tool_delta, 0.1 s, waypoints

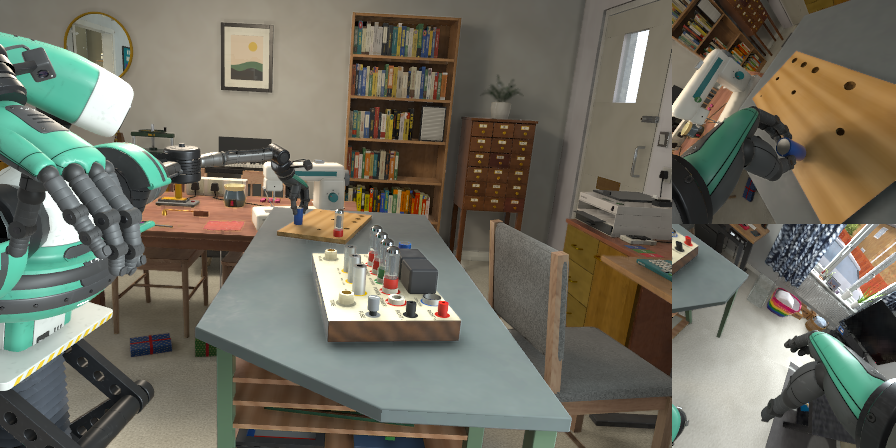R -236 147 442, 1 100 0, 99 -1 -15, 96, tips 15 -12 123, 21 106 124, 4 106 125, -13 107 122, -28 104 102. L -109 366 1640, 0 100 -1, -48 0 -88, 22, tips 15 -29 124, 24 -66 125, 6 -65 125, -10 -40 60, -21 -39 54. Base. Camera 433, 1 24 97, 100 -5 0

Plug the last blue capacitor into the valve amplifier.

R500500500501500500500 L516511459500500500486t503473490i497514495m500515493r500499498l500499498 B501500500
